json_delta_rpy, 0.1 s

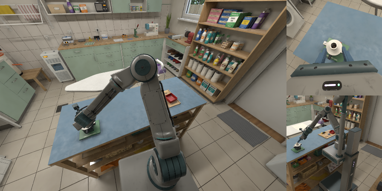R 432 390 148, 52 37 -77, 58 -82 -1, 50. Base. Head -18 44. Camera 2 125 707, 68 -22 -70, -30 -95 0

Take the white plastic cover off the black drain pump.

{}
